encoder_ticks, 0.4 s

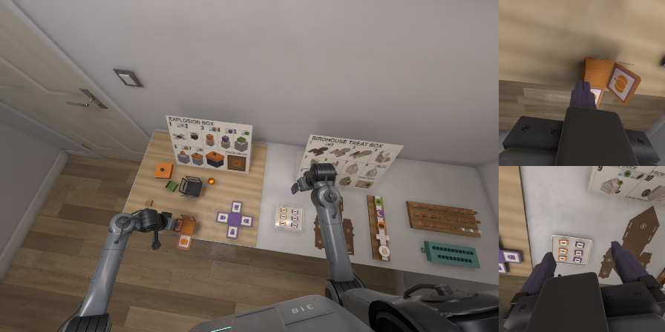R joints -12 -1 7 111 2 -99 -10, 359 -293 202, 0 0 -100, 0 -100 0, 94. L joints -1 33 -13 83 -70 -50 60, 335 327 88, -3 -8 -100, -34 -94 9, 0. Torso joints 762. Base. Camera 215 -11 989, 35 -7 -93, -20 -98 0
1912,2034,2132,3307,2075,925,1936,94,2037,2424,1897,2990,1256,1477,2731,0,762,0,0,2048

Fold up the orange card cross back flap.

1912,2034,2132,3307,2075,925,1936,94,2037,2423,1897,2990,1256,1477,2731,19,762,0,0,2048
